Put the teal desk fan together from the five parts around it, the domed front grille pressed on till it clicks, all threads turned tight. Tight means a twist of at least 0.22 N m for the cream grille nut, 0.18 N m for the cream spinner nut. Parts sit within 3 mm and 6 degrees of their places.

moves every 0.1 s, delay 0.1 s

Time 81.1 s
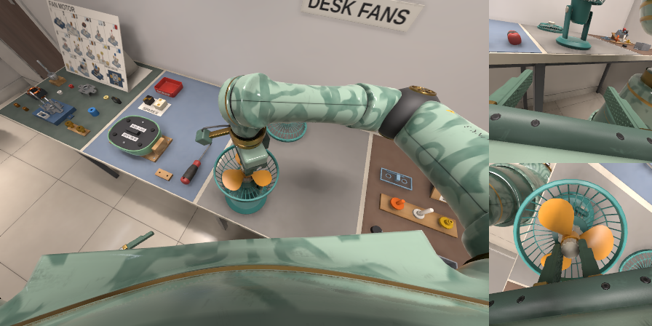C561 R499610306500600500466500594025e571565310 L435658260580508560560504420110e407596186

R500500500500503500500
R500501500500522500500e500498500
R500501500500542500500
R500502500500550500500
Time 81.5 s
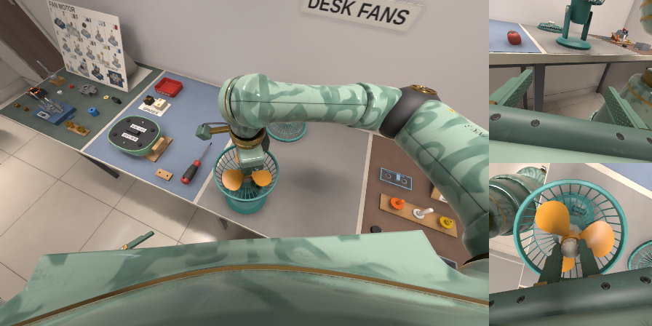C561 R499610306500600500498500600025e571564311 L435658260580508560560504420110e406596187

R500502500500551500500
R500503500500552500500e501490503
R500503500500552500500
R500503500500551500500
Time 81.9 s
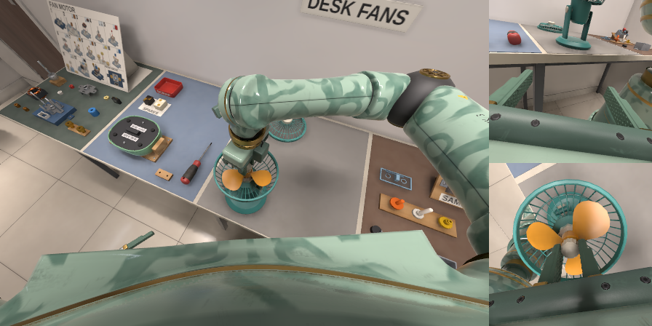C561 R499610306500600500576500565025e571558313 L435658260580508560560504420110e407596187

R500503500500552500500
R500503500500552500500
R500503500500551500500e500491502
R500503500500551500500
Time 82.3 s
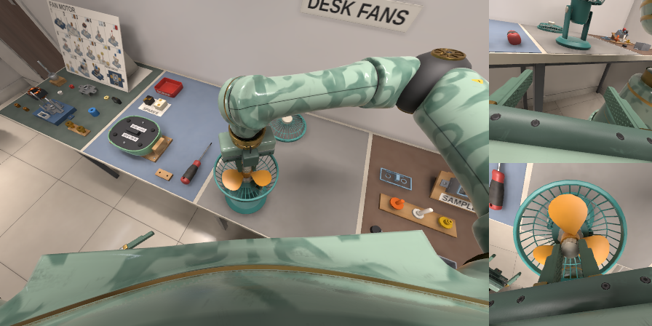C561 R499610306500600500600500491025e571551314 L435658260580508560560504420110e407596187

R500503500500552500500
R500503500500552500500
R500503499500552501500
R500503499500551501500e499492501
